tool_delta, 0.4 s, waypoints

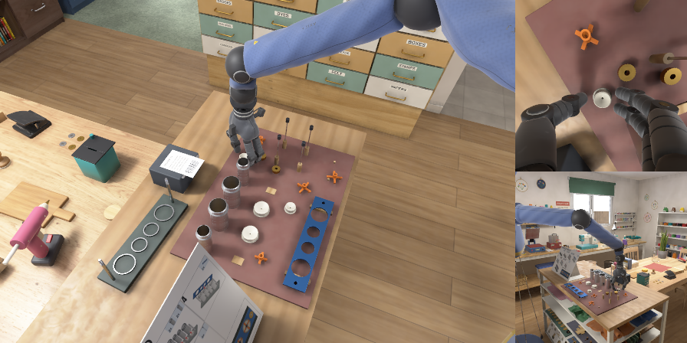R -29 874 791, -1 100 0, 64 0 -77, 46, tips 0 -35 177, 15 34 178, -15 34 178. Base. Camera 909, 2 77 63, 100 -2 0

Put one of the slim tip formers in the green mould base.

R500500499500500500488t500509500i500492500m500492500 B500500500
